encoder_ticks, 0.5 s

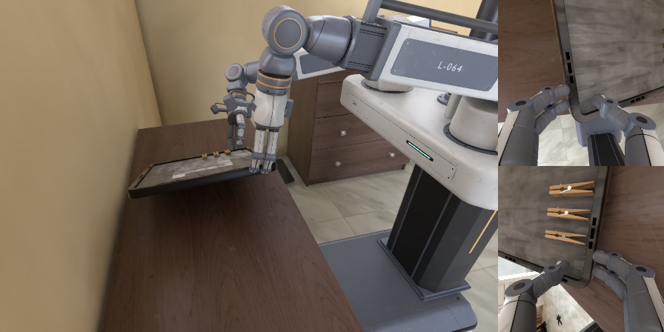R joints 23 76 61 51 -89 54, 523 -165 38, 18 77 -61, 17 -63 -75, 30, tips 0 -24 145, 12 24 147, -12 23 146. L joints -7 103 27 0 -93 87, 526 108 164, 17 -2 -98, -18 -98 -1, 30, tips 0 24 146, 12 -23 147, -12 -23 147. Torso joints 597. Camera 645 587 492, -17 -80 -57, -97 22 -3
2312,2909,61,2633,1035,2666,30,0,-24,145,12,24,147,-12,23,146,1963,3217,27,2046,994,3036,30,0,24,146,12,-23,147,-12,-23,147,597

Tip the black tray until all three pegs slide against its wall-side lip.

2297,2923,56,2610,1044,2681,15,0,-24,145,12,6,142,-12,21,146,1988,3198,24,2084,1012,3017,15,0,24,146,12,-8,142,-12,-22,146,597
